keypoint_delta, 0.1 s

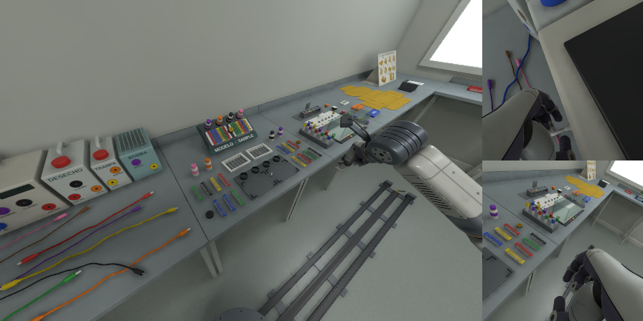R 340 385 396, -22 96 19, 67 0 74, 13, tips 18 27 107, 18 67 107, 6 44 74, -10 40 66, -22 39 60. L -844 525 188, 7 95 31, 75 -25 61, 13, tips 17 -28 106, 17 -67 108, 7 -44 74, -10 -41 66, -21 -39 59. Base. Head 0 43. Camera 580, 0 68 73, 100 0 0

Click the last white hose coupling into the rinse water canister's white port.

R500500499t500500500i500500500m500500500r500501500l500500500 L523469482509500497499501497t500500501i500500500m500500500r500501500l500500500 B500500500
